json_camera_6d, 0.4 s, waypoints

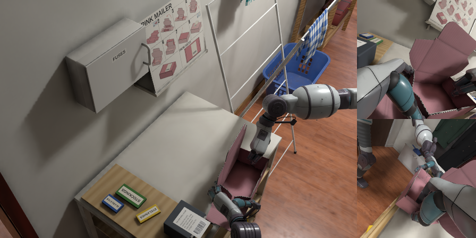R 325 170 1593, -13 63 76, -46 64 -61, 6, tips 22 39 153, 24 76 154, 9 55 83. L 216 297 1484, 39 -16 91, 88 35 -31, 119, tips 20 26 145, 30 -133 152, 6 -125 155. Base. Camera 2094, 0 -69 -73
{"right": {"position": [0.325, 0.170, 1.593], "rotation": [0.877, 0.432, -0.210, -0.463, 0.642, -0.611], "gripper": 0.006, "thumb": [0.022, 0.039, 0.153], "index": [0.024, 0.076, 0.154], "middle": [0.009, 0.055, 0.083]}, "left": {"position": [0.216, 0.297, 1.484], "rotation": [0.267, -0.923, -0.277, 0.883, 0.349, -0.314], "gripper": 0.119, "thumb": [0.020, 0.026, 0.145], "index": [0.030, -0.133, 0.152], "middle": [0.006, -0.125, 0.155]}, "base": [0.000, 0.000, 0.000]}

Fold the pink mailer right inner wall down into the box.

{"right": {"position": [0.325, 0.171, 1.597], "rotation": [0.877, 0.432, -0.210, -0.462, 0.640, -0.614], "gripper": 0.000, "thumb": [0.025, 0.067, 0.143], "index": [0.027, 0.056, 0.147], "middle": [0.009, 0.056, 0.080]}, "left": {"position": [0.218, 0.297, 1.484], "rotation": [0.261, -0.926, -0.275, 0.883, 0.344, -0.321], "gripper": 0.118, "thumb": [0.021, 0.022, 0.146], "index": [0.031, -0.119, 0.157], "middle": [0.006, -0.123, 0.155]}, "base": [0.000, 0.000, 0.000]}
